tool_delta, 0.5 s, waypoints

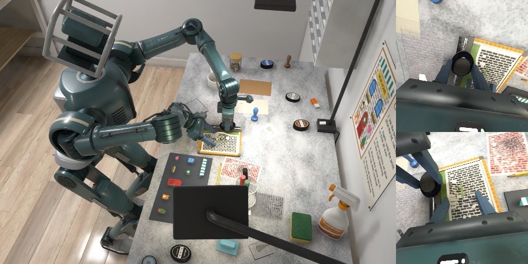R 47 1062 952, 73 68 -6, -11 3 -99, 61. L 109 1038 1014, 2 100 7, -11 7 -99, 46. Base. Camera 1086, -1 73 68, 100 2 0

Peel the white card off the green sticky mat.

R489504508502496502489 L529487516508499500490 B500500500
